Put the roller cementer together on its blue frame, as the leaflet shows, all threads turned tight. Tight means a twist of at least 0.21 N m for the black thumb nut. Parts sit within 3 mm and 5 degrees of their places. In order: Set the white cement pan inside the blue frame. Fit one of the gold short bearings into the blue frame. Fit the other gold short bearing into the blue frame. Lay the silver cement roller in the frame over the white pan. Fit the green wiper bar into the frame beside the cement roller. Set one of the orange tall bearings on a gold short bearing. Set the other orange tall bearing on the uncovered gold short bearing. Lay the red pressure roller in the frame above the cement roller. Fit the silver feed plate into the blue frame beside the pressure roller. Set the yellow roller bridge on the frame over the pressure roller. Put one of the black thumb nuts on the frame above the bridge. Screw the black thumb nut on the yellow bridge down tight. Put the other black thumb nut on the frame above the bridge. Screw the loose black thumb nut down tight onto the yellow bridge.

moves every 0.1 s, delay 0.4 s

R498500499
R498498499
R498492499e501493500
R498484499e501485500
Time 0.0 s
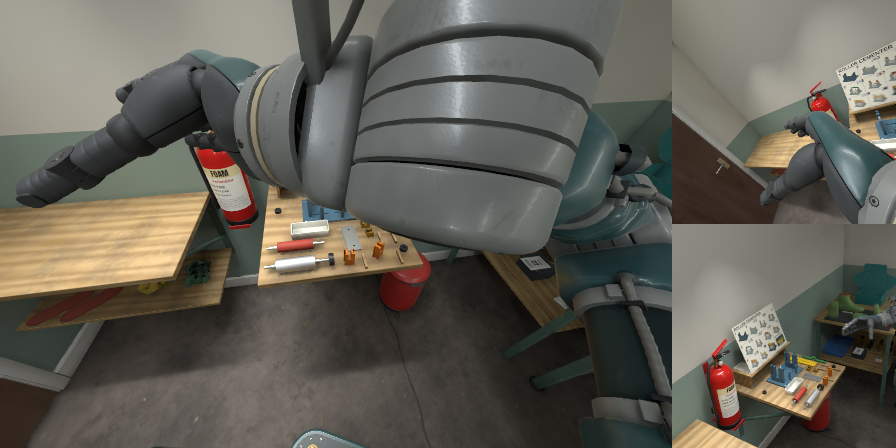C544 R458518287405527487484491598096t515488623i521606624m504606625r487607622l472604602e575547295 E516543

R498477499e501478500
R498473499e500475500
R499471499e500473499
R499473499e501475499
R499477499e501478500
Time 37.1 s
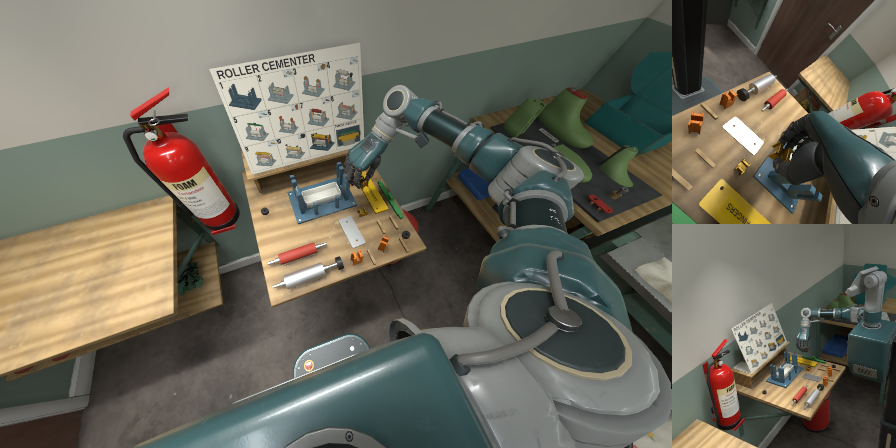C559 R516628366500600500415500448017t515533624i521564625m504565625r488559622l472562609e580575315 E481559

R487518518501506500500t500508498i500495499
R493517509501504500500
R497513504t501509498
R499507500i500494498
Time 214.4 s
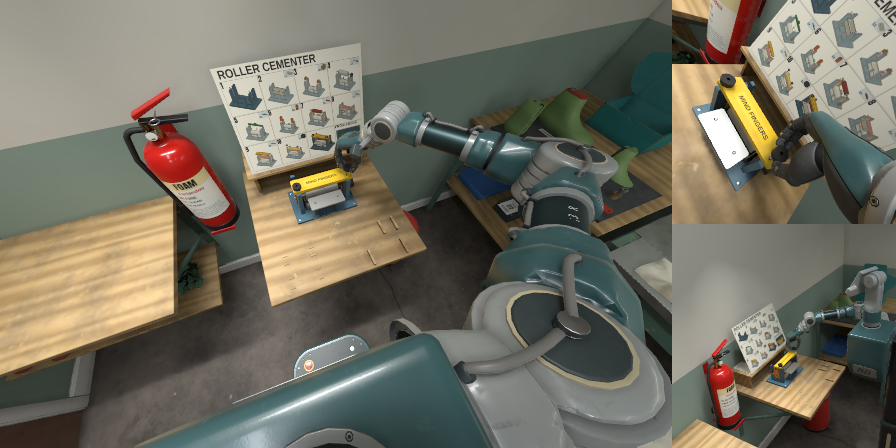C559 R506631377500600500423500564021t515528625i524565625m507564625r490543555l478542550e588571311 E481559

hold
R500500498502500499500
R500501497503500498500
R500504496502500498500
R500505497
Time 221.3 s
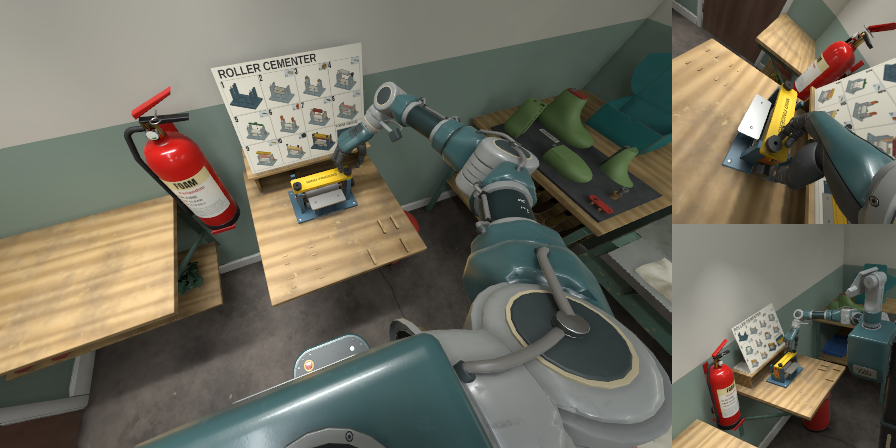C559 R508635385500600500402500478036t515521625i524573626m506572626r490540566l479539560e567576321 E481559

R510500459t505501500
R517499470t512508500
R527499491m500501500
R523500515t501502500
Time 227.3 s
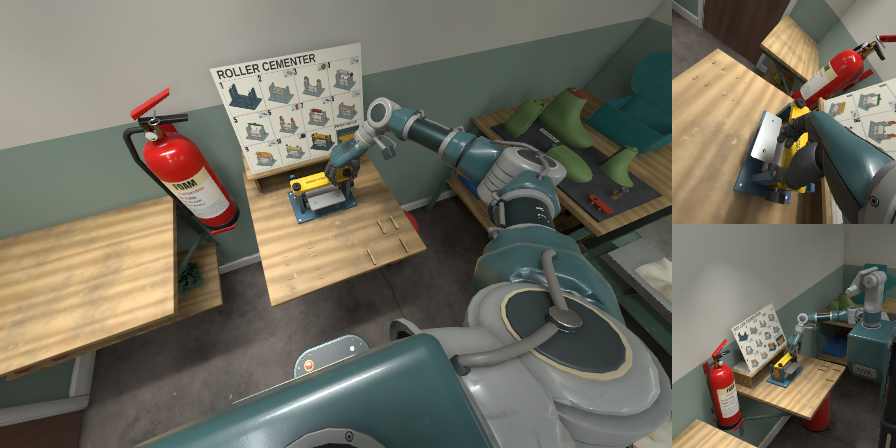C559 R504636368500600500402500478035t516522625i524572625m506572625r490540566l479539560e579577315 E481559

hold
R517499502
R530499508e510495495
R524499519e497496503
R503499529e476500514
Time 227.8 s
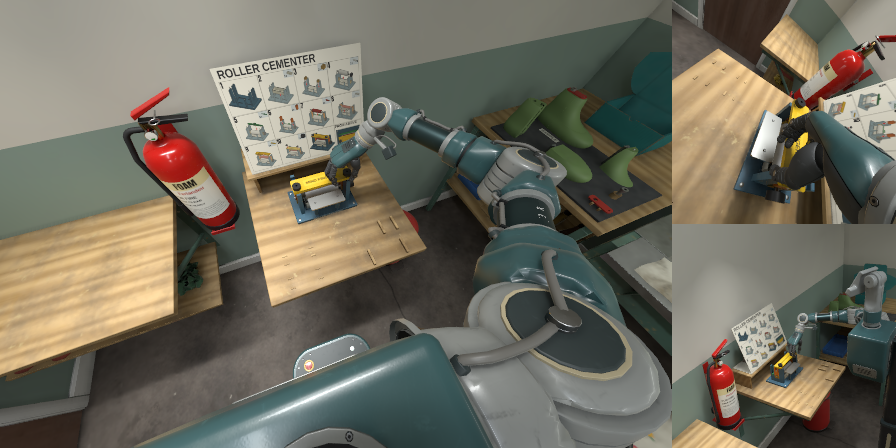C559 R504636368500600500402500478035t516522625i524572625m506572625r490540566l479539560e579577315 E481559

R490499536e462502521
R489500540m498493499e458500521
R480501523i499496500m499492498e467500515
R470500501m500498500e481501507
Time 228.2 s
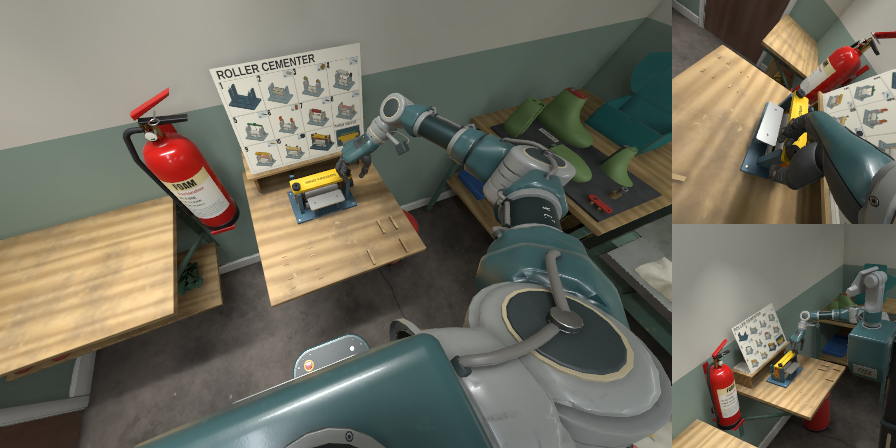C559 R511635375499600500403499477038t516522625i524572625m508578627r490540566l479539560e577576317 E481559

R478498477
R495497465m500501500
R507499460m500501500
R510500460
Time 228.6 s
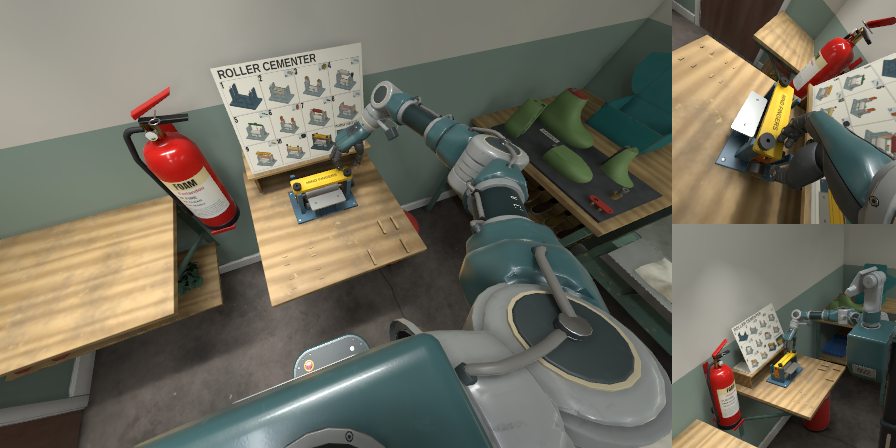C560 R504636384500600500402500478034t516522625i524572626m506571625r490540566l479539560e565576321 E481559

R516500473t511508500
R525499495t504505500
R517500518t500501500
R502500531e476498515
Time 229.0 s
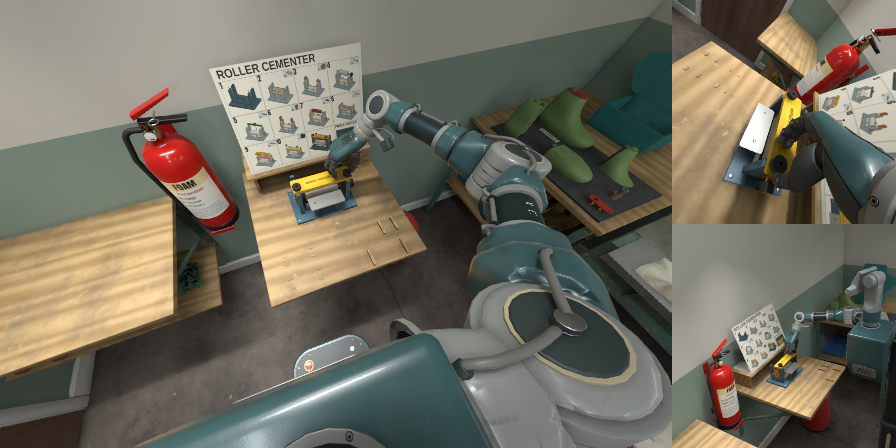C560 R504636370500600501402500478039t513518625i524571626m506572625r490540566l479539560e577577315 E481559

R491500537
R490499537
R484500521i499498499m500497499
R478499502m500499500
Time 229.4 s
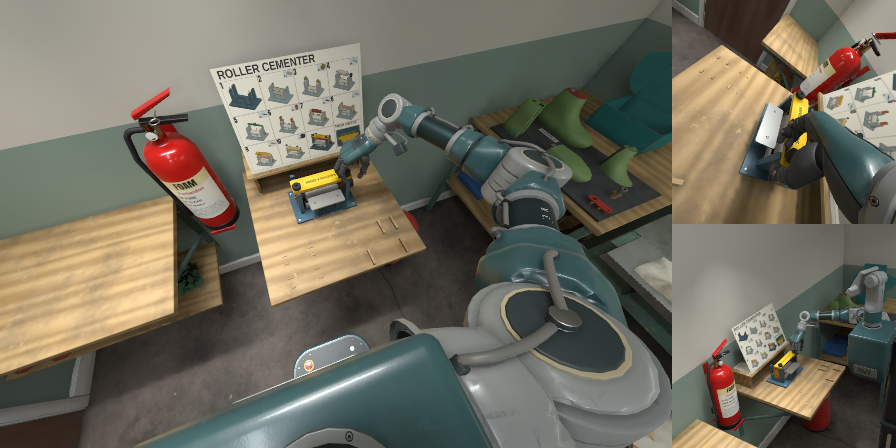C559 R509636375499600500402499478036t516522625i524571626m507575626r490540566l479539560e577577317 E481559

R485498480
R498498466
R508499460
R508500461e532498483
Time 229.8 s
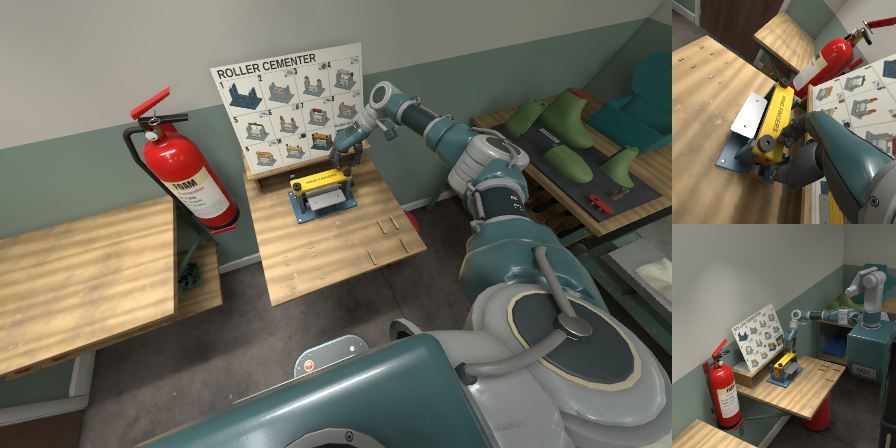C560 R504636384500600500402500478035t515522625i524571625m506572625r490540566l479539560e566576321 E481559

R507499477t507505500
R509499499t502502500
R505501518
R499502523t499500500
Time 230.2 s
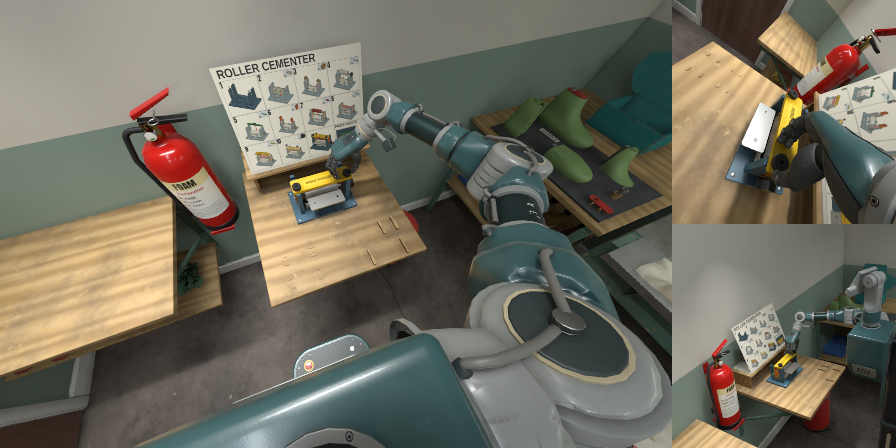C559 R505635370500600501402500478037t514520625i524572625m506572626r490540566l479539560e578577315 E481559

R496500516
R497499505
hold
R500499498
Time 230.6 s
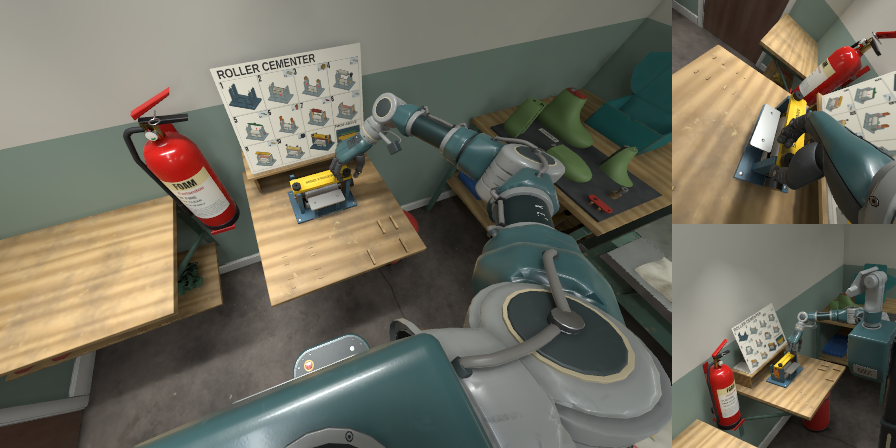C559 R507636375500600500402500478035t516522625i524572625m506572626r490540566l479539560e575577317 E481559

hold
hold
hold
hold
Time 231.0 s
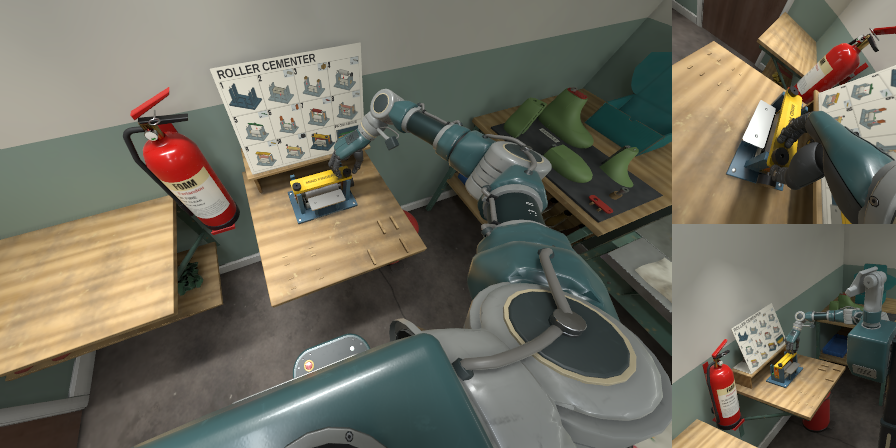C559 R506636377500600500402500478035t515522625i524572625m506572626r490540566l479539560e574577318 E481559

hold
R499499499
R498499499
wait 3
Rt500506500i500495501m500494500
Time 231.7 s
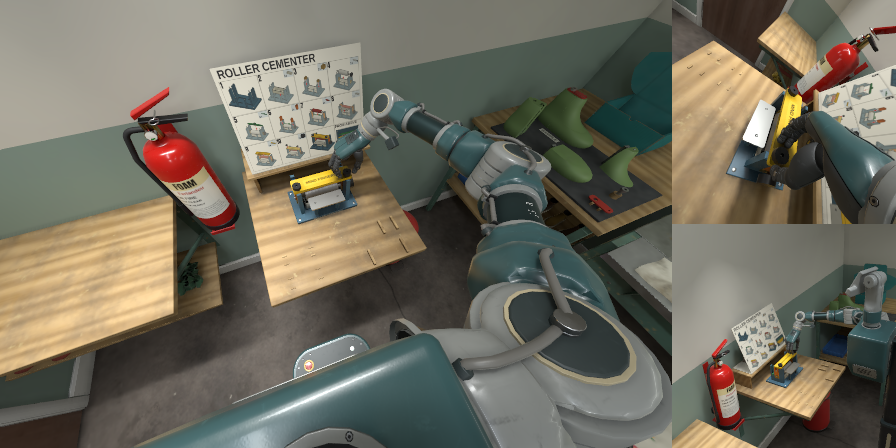C559 R506636377500600500402500478035t515522625i524572625m506572626r490540566l479539560e574577318 E481559

R501500499t500512500i500490501m500488500
Rt500513500i500488500m500487500
R500499499t500503499i500499499m500500499
Rt501513495i499498497m500497496r500500498l500501498
Rt503524490i498493496m499492494r500500497l501500497
Rt503527489i498490496m499489494l501501497
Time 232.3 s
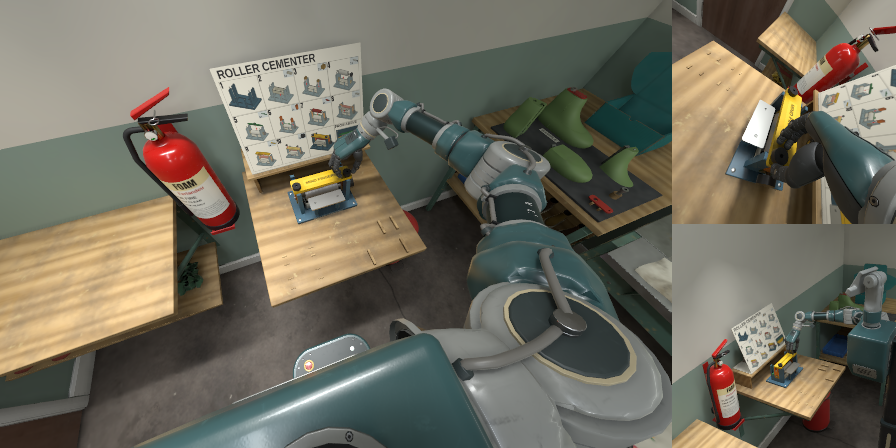C559 R507636377500600500402500478023t515527625i524565626m506565626r490540566l479539560e574577318 E481559

Rt503526490i499489497m499488495r500500497l501501497
Rt503527489i498487496m500486494r500500497
Rl500500498
R498498498500505500500t503528489i498487496m500486495r500500497l500500498
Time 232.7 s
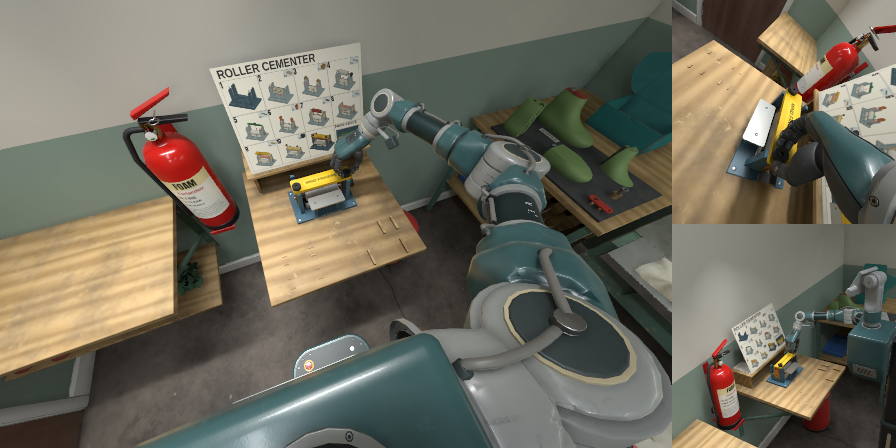C559 R507636377500600500402500478020t515530624i523564624m506565624r490540564l479539557e573577318 E481559

R498498498500510500500l500500498
R498498498501513501500
R498498499501514501500i498489496r500501498l500501498
R498498499500516501500
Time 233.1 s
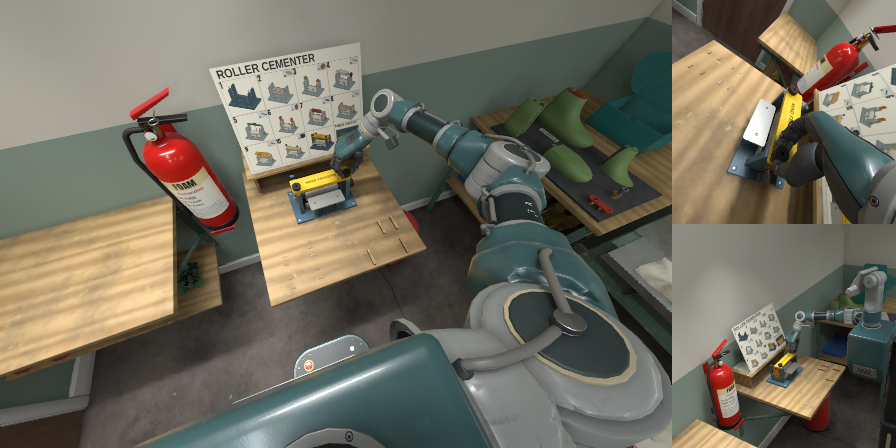C559 R507636377500600500402500479019t515530624i523564624m506564624r490540561l479540555e574577318 E481559

R498498499500518500500e512495494
R498498499500519500500t506529489m499486494r499501499l500501499
R498498500501519500500
R498498500501515500500
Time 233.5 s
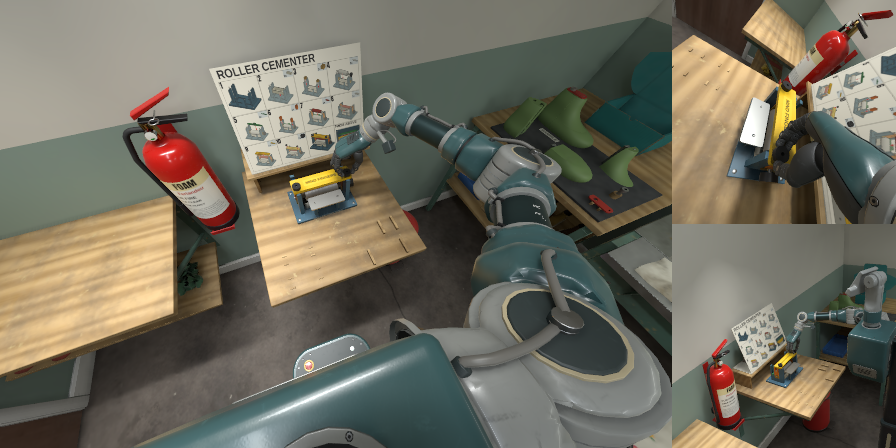C559 R506636377500600501400500496019t513530624i524563624m506564625r490541558l479541552e579577315 E481559

R499498500501511500500t508529489i498489497r500501499
R499498500500508500500
R499498500500507500500
R499498500500507500500
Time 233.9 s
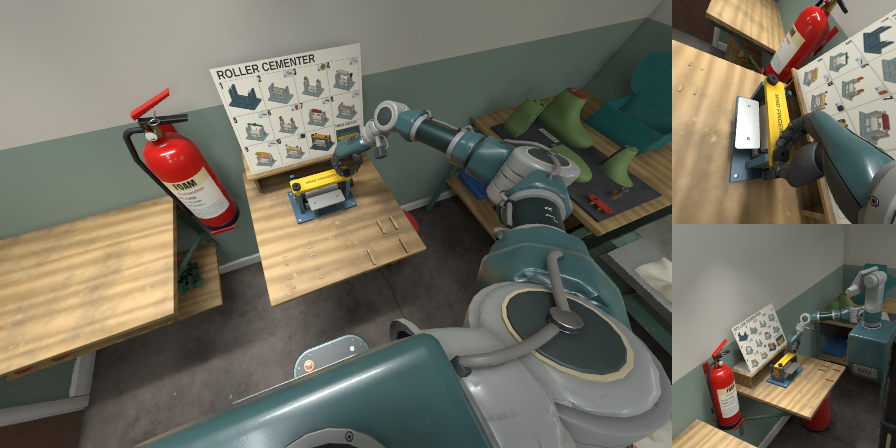C559 R506636377500600501402500521019t512530624i524563624m506565625r490542557l478542551e583575313 E481559

R499498500501508500500t509529488
R499498500501508500500
R499498500500507500500
R499498500500507500500
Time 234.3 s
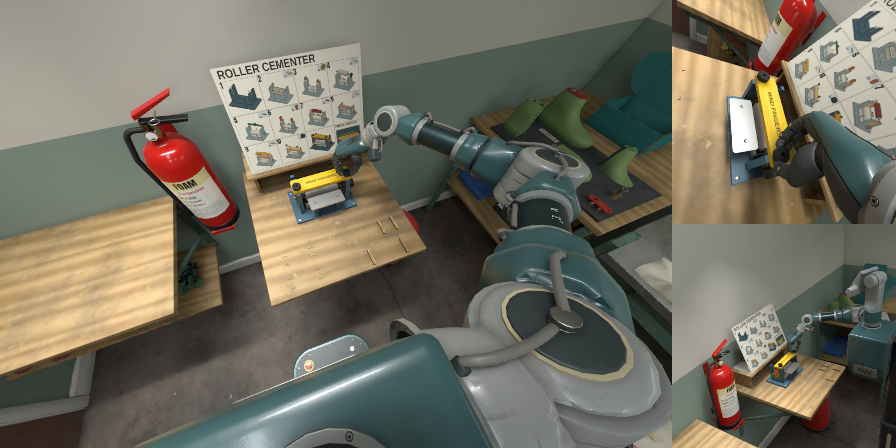C559 R506636377500600500405500531019t512529624i524562625m506565625r490543556l478542551e585575312 E481559

R499498500500507500500t510529488i498489496m499485493
R499498500501508500500
R499498500501508500500
R499498500501508500500
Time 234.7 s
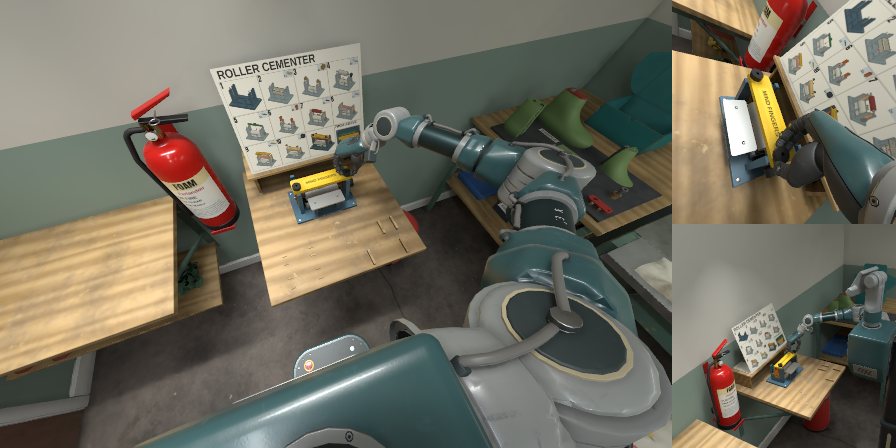C559 R506636377500600500408500540019t512530624i524563625m506565625r490543556l478542551e586574312 E481559

R499498500500507500500t511530488
R499499499500497500500
hold
hold
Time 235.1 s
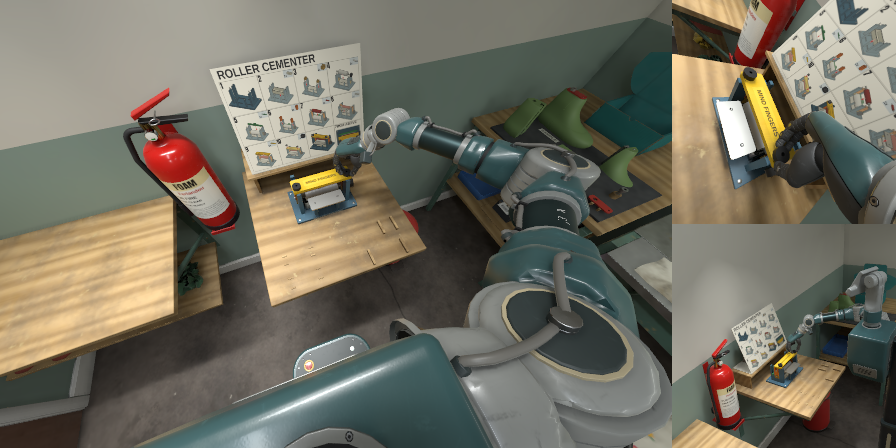C559 R506636377500600501412500548019t512529624i524562625m506564625r490543556l478542551e587574311 E481559

R499499498
hold
Rt506516495i499494498m500493497
Rt501500500i500499500m500499500
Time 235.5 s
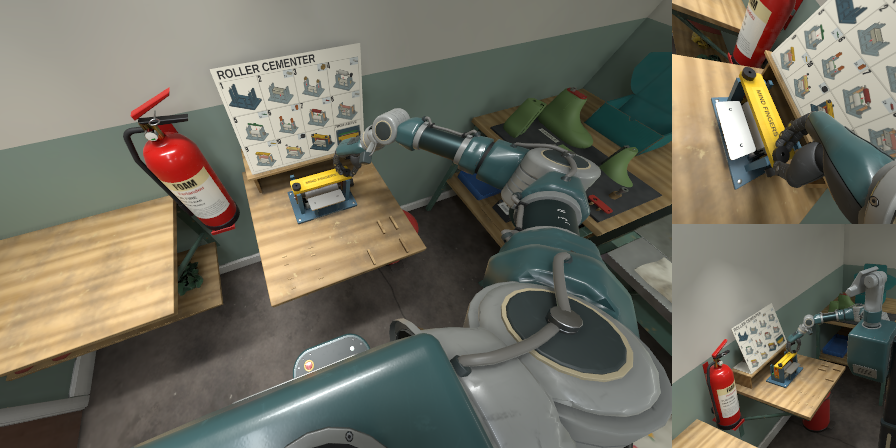C559 R506636377500600500412500547019t513529624i524562625m506564625r490543556l478542551e586574311 E481559

Rt500499500i500501500m500501500
Rt500499500i500502500m500501500
Rt501499500i500503500m500502500
Rt501498500i500503500m500503500
Rt502492500i500508500m500508500r500500503l501498502
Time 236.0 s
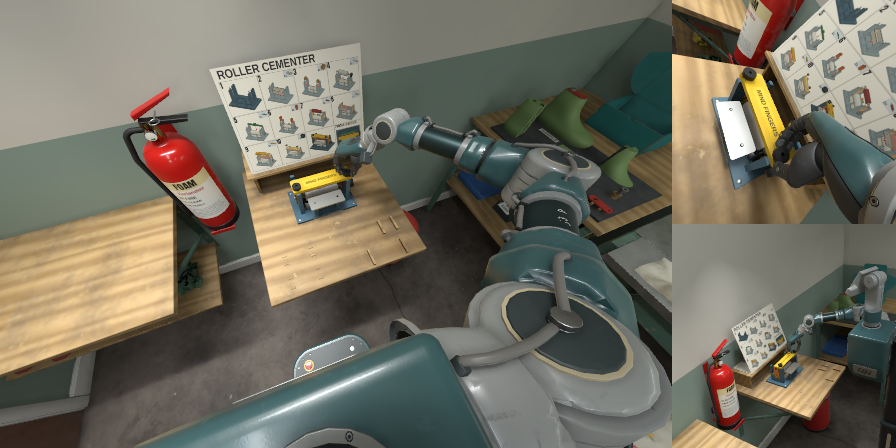C559 R506636376500600501412499547022t512527624i524563625m506565625r490543556l478542551e587574311 E481559

Rt502493500m500506500r500499504l500499502
Rt502496500r500497504l501498506
Rr500498505l500500504
Rr500500504l500499502
Rr500500504l500500502
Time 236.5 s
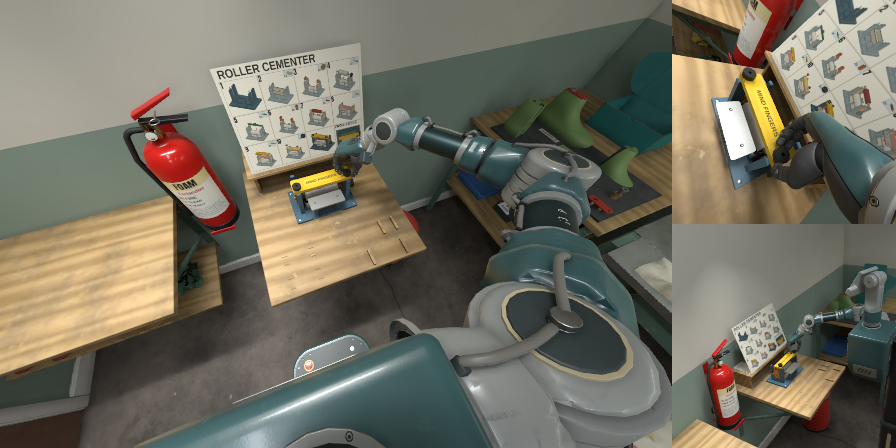C559 R506636376500600501412500547033t513522624i524569625m506571625r490542558l479541552e587574311 E481559

Rr500500502
Rr500500502
Rl500500502
Rt500502500i500499500m500498500r500500501l501499502
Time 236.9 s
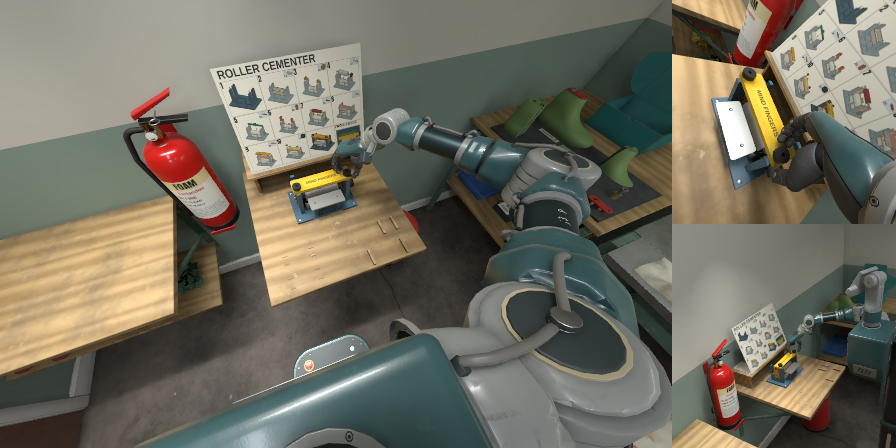C559 R506636376500600501412500547038t515520624i524573625m506573625r490540563l478540556e587574311 E481559

R499499500t500508500i500493500m500492500
R499498500t500511500i500490500m500489500
Rt500511500i500489500m500488500
Rt500504500i499491500m500495500
R500499499t500501499i499501500m500499499
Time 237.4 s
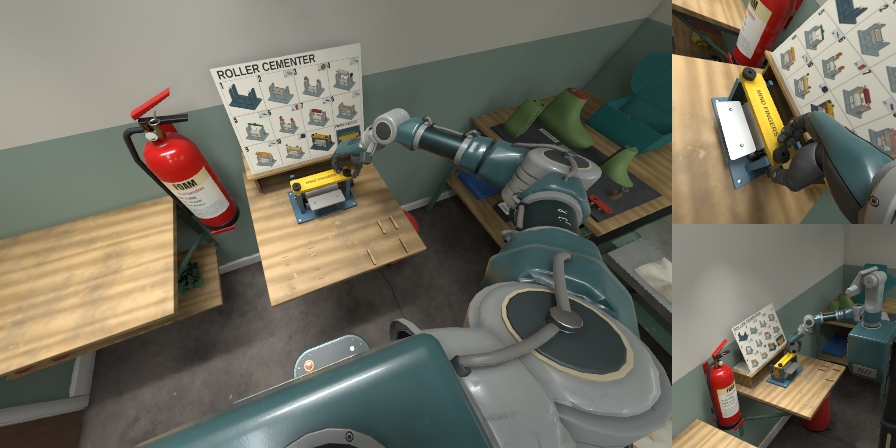C559 R506636377500600501412500547034t515522624i524571625m506571625r490540566l479539560e587574311 E481559

Rt501513496i499497498m500494497r500500499l500500499
Rt503525492i498492497m500489495r500500497l500500497
Rt503527490i498488496m500487494
Rt503527490i498488496m499486494r500500497l501500497
R499499499500501500500t503529489i498486495m499484493r500500497l501501497
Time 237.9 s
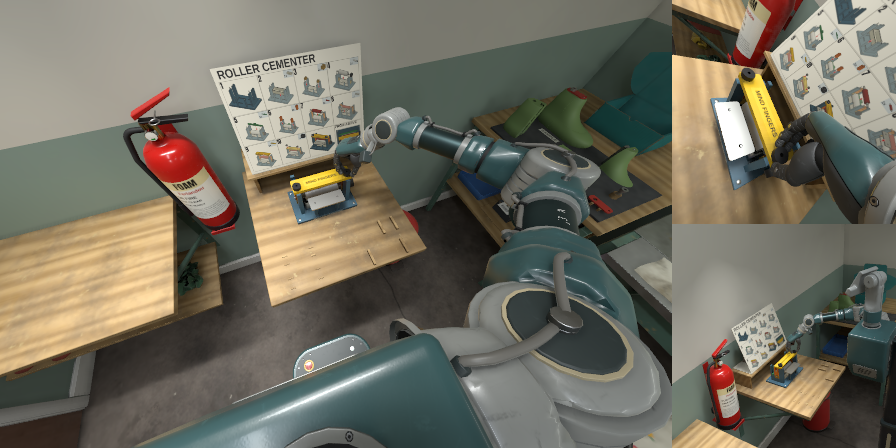C559 R506636377500600501412500547023t515526625i524564626m506564626r490540566l479539560e587574311 E481559

R499498499500505500500
R499498499500510500500t503529488r500500497l500500498
R499499499501514500500t503530488r500500497l500500498
R499499499501515500500
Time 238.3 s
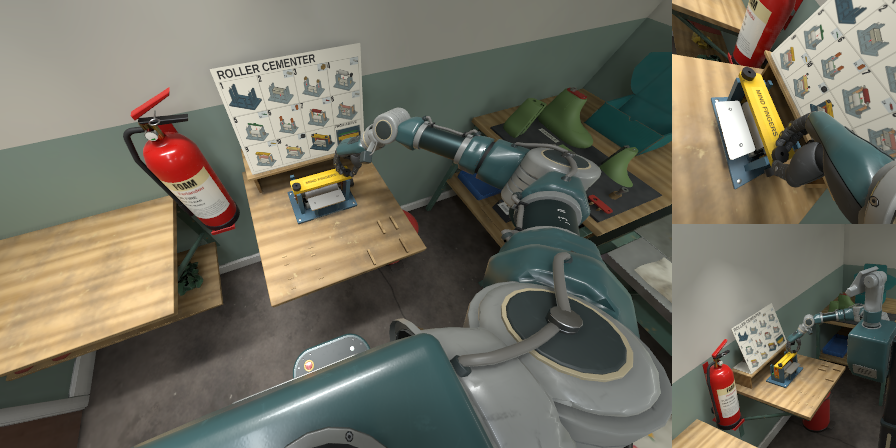C559 R506636377500600500412500547020t515529624i524563625m506564625r490540562l479539556e587574311 E481559

R500498500500516500500
R500499500500517500500i497488496r500501498l500501499
R500499499500519499500
R500499499500520499500t508530489l500501499
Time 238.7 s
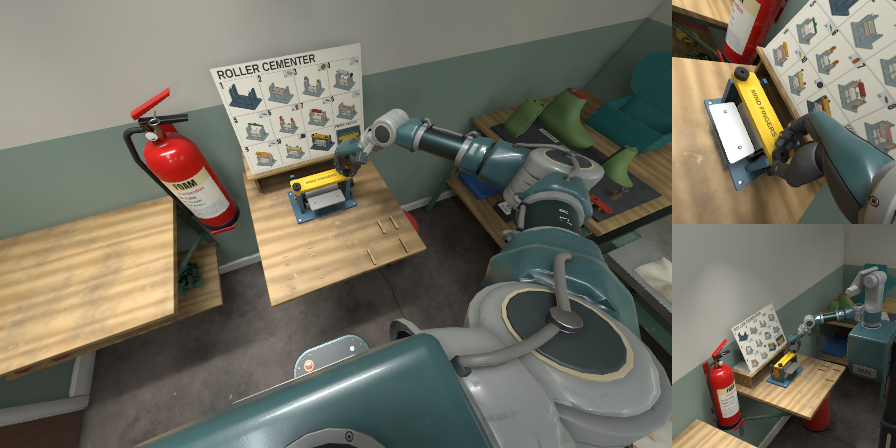C559 R506636377500600501419499559019t514529624i524562625m506564625r490540559l479540553e588573310 E481559

R500499500500520500500r499501499l500501499
R500499500500520500500
R501499500500516500500t512530488m499483492r499502499l500501499
R501499499500511499500
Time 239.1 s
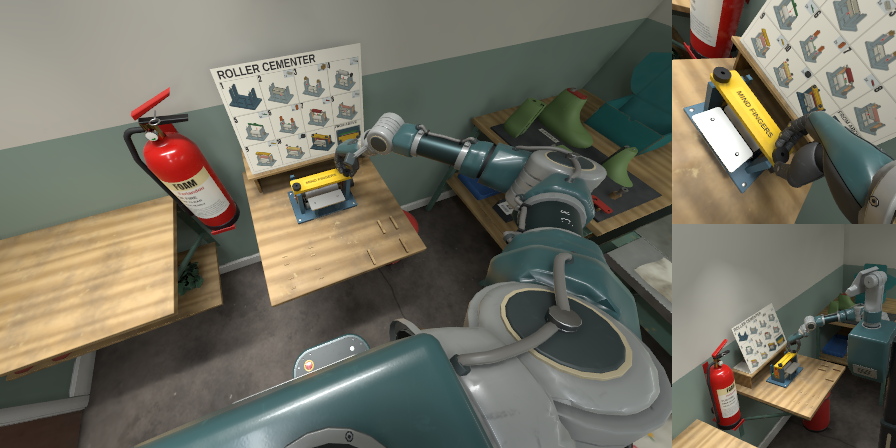C559 R506636377500600500436500576018t510530624i524562625m506564626r491541557l479541552e588574310 E481559

R501499499500508499500t516530488
R500499499500499500500
hold
Rt517530488
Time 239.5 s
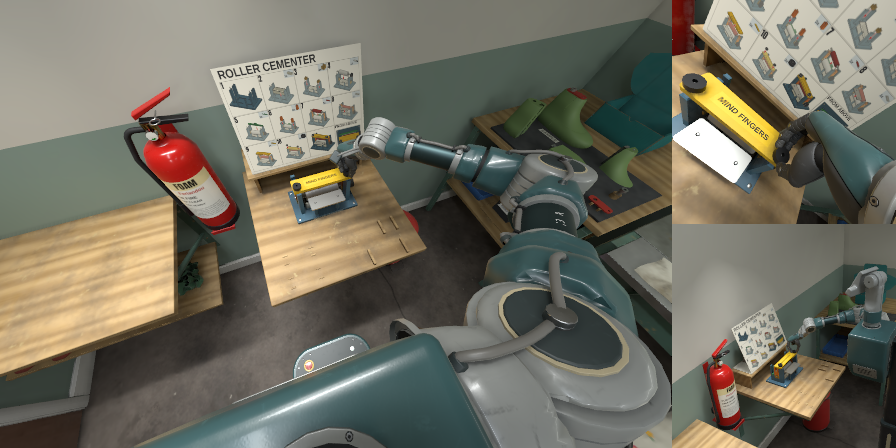C559 R506636377500600500455499589018t507530623i524561624m506564625r490542556l478542551e587576310 E481559

hold
hold
Rt511522493i498492497m499488495
Rt503507499i499497500m500496499
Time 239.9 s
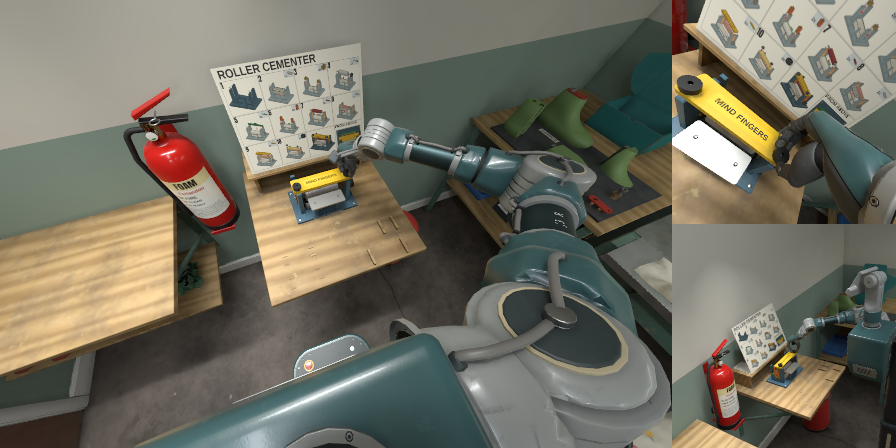C559 R506636377499600500455499589018t509530624i524561625m506564625r490543556l478542551e587576310 E481559

Rt499500500i500501500m500501500
Rt499499500i500501500m500501500
Rt500499500i500502500m500502500
Rt501498500i500502500m500502500
R499500498t502494500i500507500m500506500r500499502l500499501
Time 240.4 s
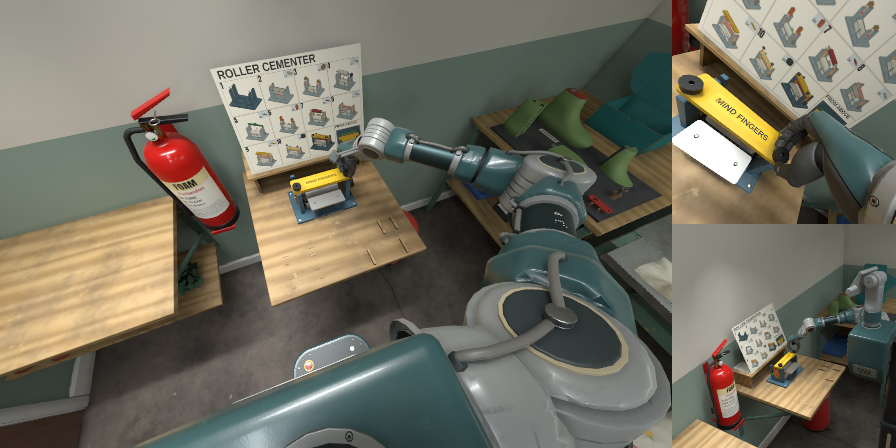C559 R506636377499600500455499589021t510528624i524562625m506565626r490543556l478542551e587576310 E481559

Rt504492500i500511500m500507500r500499504l500498504
Rt504494500i499509500l501497504
Rt503498500i499504500r500499506l501499505
hold
Ri500499500m500500499r500500503l500500503
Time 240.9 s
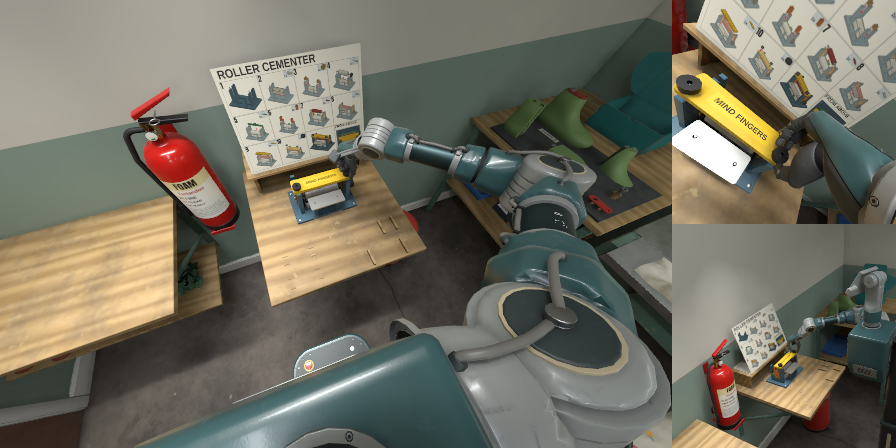C559 R506636377500600500455499589030t511524624i525567625m506570626r490542557l478541551e587576310 E481559

Rr500500502
Rr500500502l500500502
hold
hold
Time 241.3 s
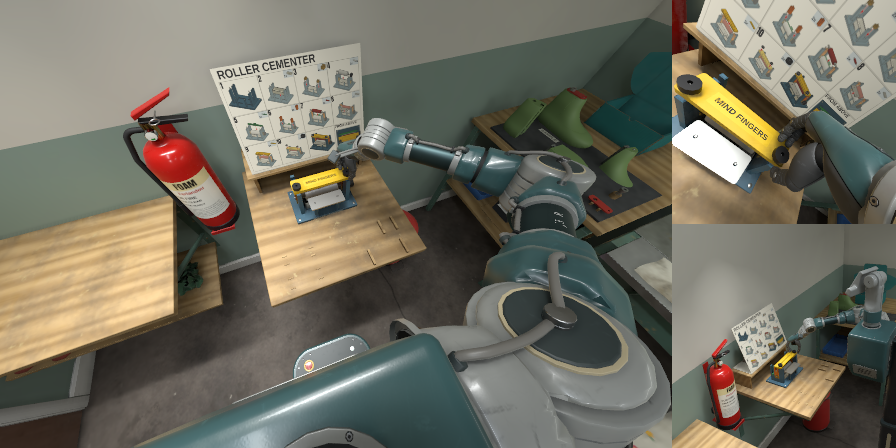C559 R506636377500600500455500589039t514520624i524574625m506574626r490541563l478540557e587576310 E481559

R499486498t501500500r500499501l501500501
R500472496
R501461486502502496500
R502461474504504491500
R503465462505505489500
R504473456505505488500
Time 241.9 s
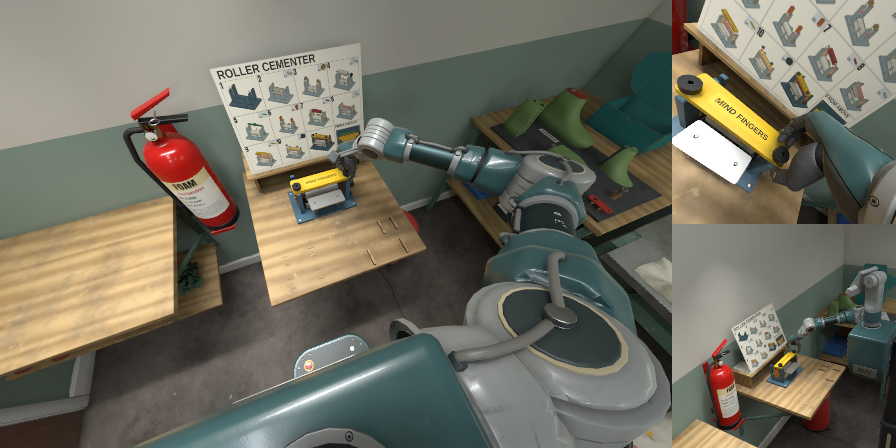C559 R506633377500600500455500589038t515520624i524573625m506573625r490540566l478539559e588574310 E481559

R505481457504504489500e504491499
R505487462503504491500
R505492470502503493500
R503496478502502494500
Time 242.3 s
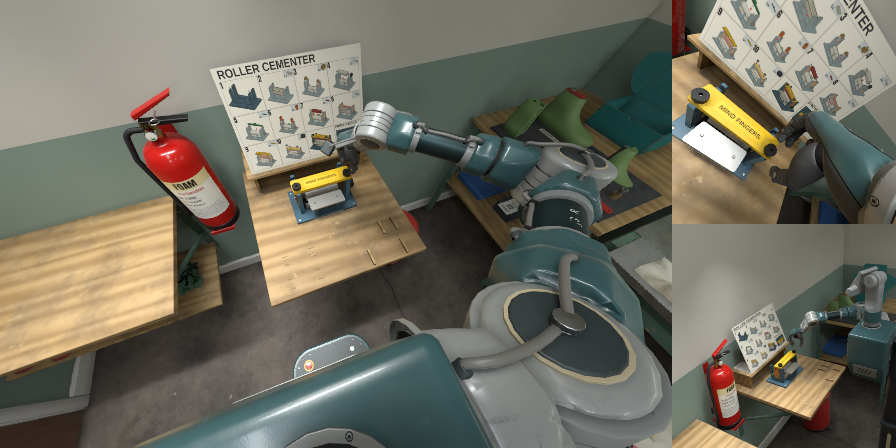C559 R508619366511599506460499592038t515520624i524573625m506574625r490540566l479539560e590570309 E481559

R502499487
hold
hold
R499499499
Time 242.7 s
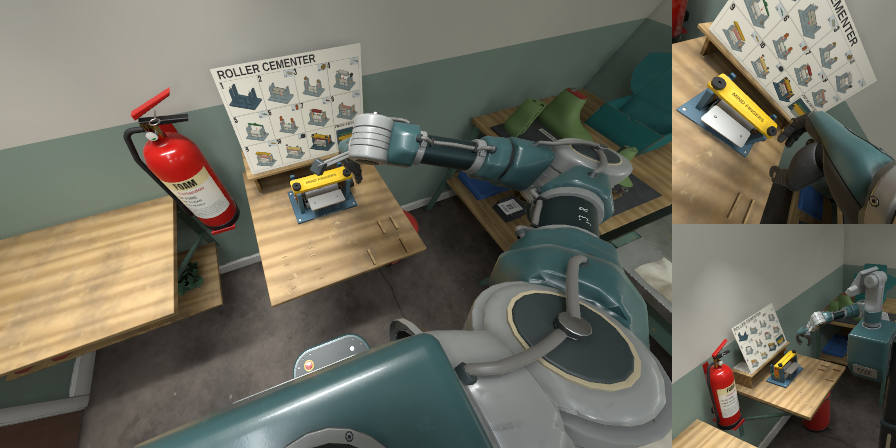C559 R511614353522597510464499593038t515520624i524573625m506574625r490540566l479539560e591568309 E481559

hold
hold
hold
hold
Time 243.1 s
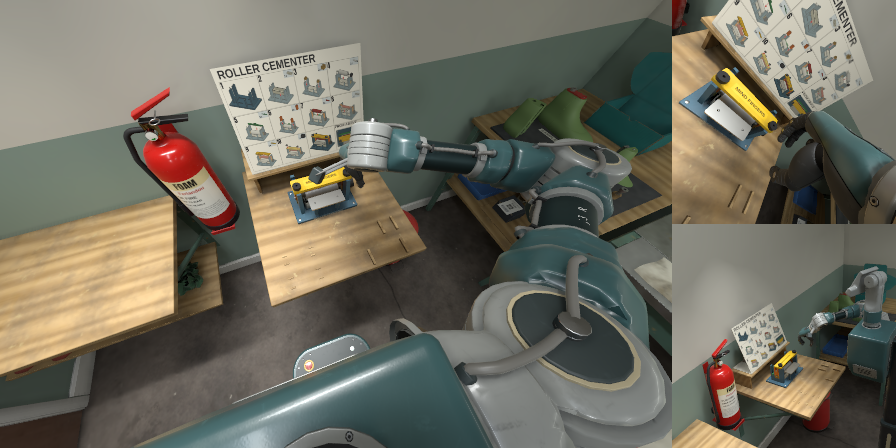C559 R511614351524596510465499594038t515520624i524573625m506574625r490540566l479539560e591569309 E481559

hold
hold
hold
hold
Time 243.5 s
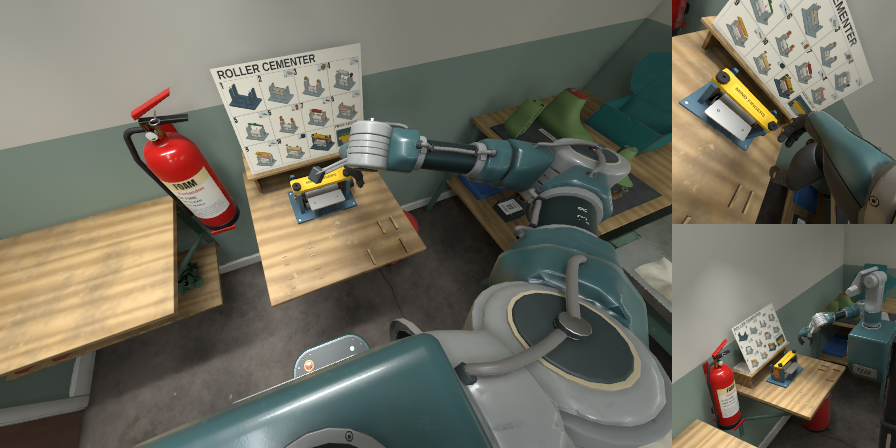C559 R511614351524596510465499594038t515520624i524573625m506574625r490540566l479539560e591568309 E481559

hold
hold
hold
hold
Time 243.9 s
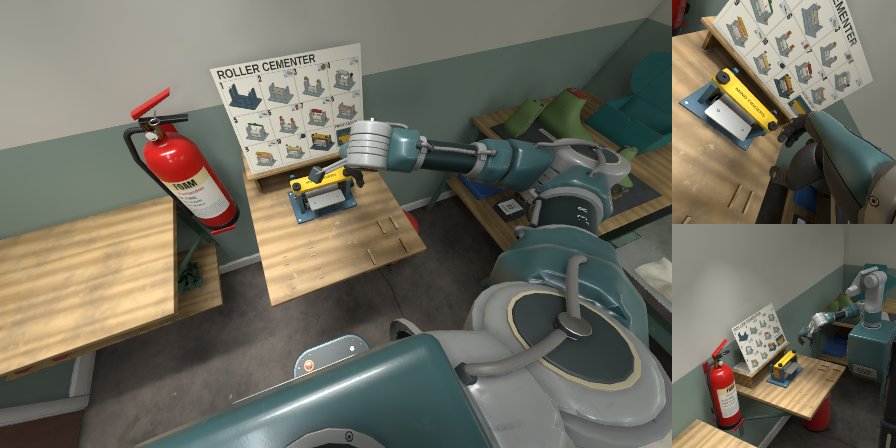C559 R511614351524596510465499594038t515520624i524573625m506574625r490540566l479539560e591568309 E481559

done
